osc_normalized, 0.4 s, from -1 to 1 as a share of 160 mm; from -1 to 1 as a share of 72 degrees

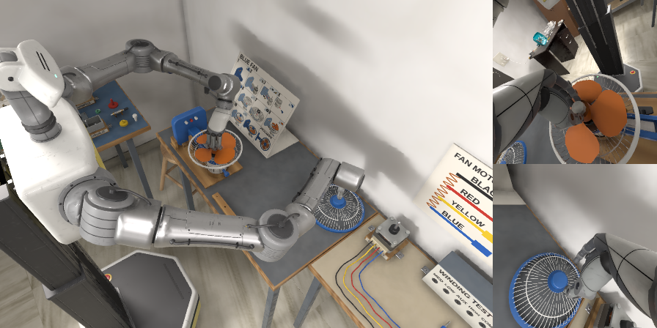R 834 -325 933, 0 0 -100, 92 39 0, 36, tips 13 15 134, 17 86 135, 7 47 80, -11 43 71. L 545 96 978, 0 0 -100, 80 60 -1, 23, tips 15 -31 134, 25 -71 135, 6 -69 135, -11 -66 131. Base. Camera 122 -718 1959, 36 52 -77, 83 -56 1

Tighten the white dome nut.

[0.000, 0.000, 0.000, 0.000, 0.000, 0.000, 0.31, 0.000, 0.000, 0.000, 0.000, 0.000, 0.000, 0.000, 0.000, 0.000, 0.000, 0.000, 0.000, 0.000, 0.000, 0.000, 0.000, 0.000, 0.000, 0.42, -0.006, 0.077, 0.010, 0.001, -0.065, 0.009, 0.001, -0.043, 0.004, 0.000, -0.031, 0.000, 0.000, 0.000, 0.000]
